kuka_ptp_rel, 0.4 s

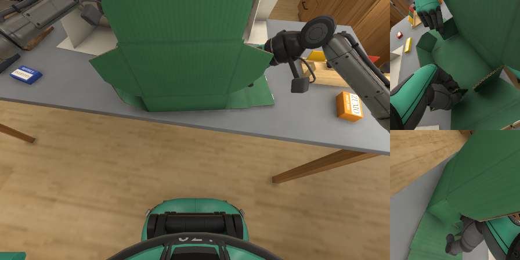R joints 55 48 -37 112 82 -69 -45, 525 -111 52, 25 7 -96, 9 99 10, 37, tips 15 12 113, 15 82 114, 6 45 80, -10 40 66, -21 39 60. L joints 91 38 -71 77 102 -86 -51, 569 140 57, -13 17 -98, 1 98 17, 0, tips 16 -39 124, 20 -52 125, 4 -50 125, -12 -47 121, -28 -49 110. Torso joints 138. Base. Head 0 47. Camera 189 0 393, 46 0 -89, 0 -100 0

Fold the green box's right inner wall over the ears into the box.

R: PTP_REL {A1 1.39, A2 -5.22, A3 4.07, A4 -13.51, A5 13.66, A6 -2.27, A7 -14.20}
R: SET_middle({middle_x 1.1, middle_y -1.9, middle_z -6.0})
L: PTP_REL {A1 -0.12, A2 -0.04, A3 -0.03, A4 -0.14, A5 -0.03, A6 0.08, A7 -0.15}
L: SET_index({index_x 0.4, index_y -3.9, index_z 1.3})
